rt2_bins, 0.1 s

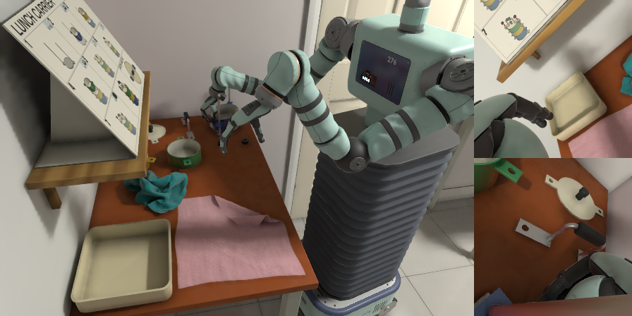R 438 -479 44, -25 13 -96, 82 -51 -28, 0, tips 9 34 104, 18 39 103, 4 51 106. L 554 80 306, 1 0 -100, -100 0 -1, 81, tips 13 10 103, 18 -89 104, 3 -90 105. Base. Camera 832 684 753, -32 -74 -59, -92 39 1

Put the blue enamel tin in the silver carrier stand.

0 127 127 128 129 128 114 255 128 128 128 128 128 128 128 128 128 128 128 128 128 128 128 0 128 128 128 128 128 128 128 128 128 128 128 128
